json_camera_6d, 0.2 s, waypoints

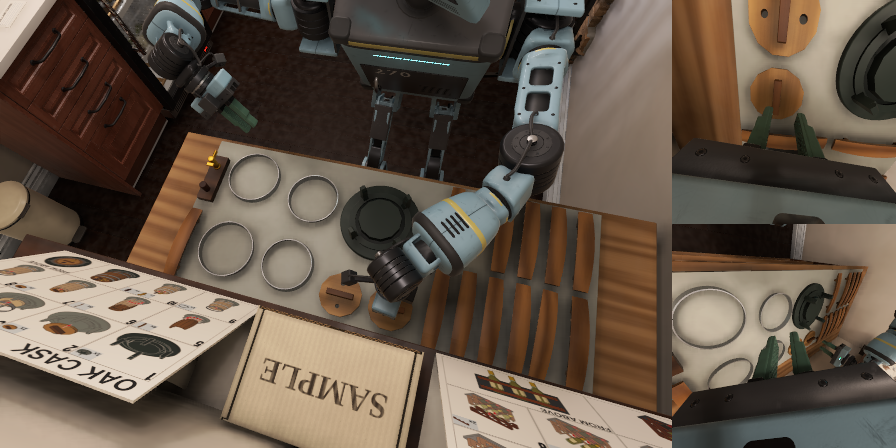R -209 -239 879, 67 55 50, 72 -33 -61, 18. L 122 157 805, 12 35 93, 38 -88 28, 32. Base. Camera 929, -11 -35 -93
{"right": {"position": [-0.209, -0.239, 0.879], "rotation": [0.173, -0.770, 0.614, 0.719, -0.327, -0.613], "gripper": 0.018}, "left": {"position": [0.122, 0.157, 0.805], "rotation": [-0.918, -0.318, 0.237, 0.379, -0.881, 0.284], "gripper": 0.032}, "base": [0.000, 0.000, 0.000]}

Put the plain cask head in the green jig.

{"right": {"position": [-0.184, -0.185, 0.895], "rotation": [0.173, -0.800, 0.574, 0.802, -0.224, -0.554], "gripper": 0.018}, "left": {"position": [0.121, 0.174, 0.817], "rotation": [-0.946, -0.247, 0.209, 0.303, -0.901, 0.309], "gripper": 0.032}, "base": [0.000, 0.000, 0.000]}
